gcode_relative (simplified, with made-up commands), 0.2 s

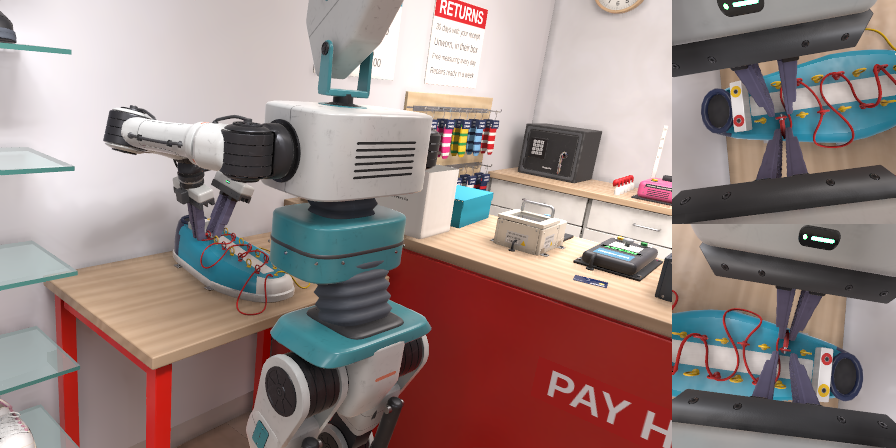R 578 -16 880, 12 32 -94, 98 11 16, 20. L 573 36 878, 18 -25 -95, -98 -10 -16, 7. Base. Camera -769 788 1357, 70 -67 -26, -67 -74 10

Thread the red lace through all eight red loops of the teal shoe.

T2 G91 G1 X0.6 Y-4.7 Z0.2 A0.0 B0.0 C0.0 S0.4
